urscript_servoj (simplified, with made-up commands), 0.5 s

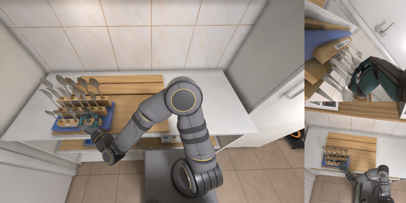R joints -14 36 67 133 23 -81 -130, 296 422 150, 99 15 5, -15 99 7, 0, tips 15 30 90, 16 44 92, 6 38 55. Torso joints 452. Base. Head -2 53. Camera 13 157 596, 60 -2 -80, -3 -100 0
servoj([-0.2471, 0.6308, 1.1622, 2.3184, 0.3953, -1.4180, -2.2721])
rq_move(255)
set_thumb([0.015, 0.030, 0.090])
set_index([0.016, 0.044, 0.092])
set_middle([0.006, 0.038, 0.055])
set_torso([0.452])
set_base([0.000, 0.000, 0.0000])
set_head([-0.0336, 0.9273])

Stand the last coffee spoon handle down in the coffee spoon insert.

servoj([-0.2437, 0.6578, 1.1659, 2.3164, 0.3865, -1.4274, -2.2818])
set_thumb([0.015, 0.033, 0.089])
set_index([0.017, 0.040, 0.090])
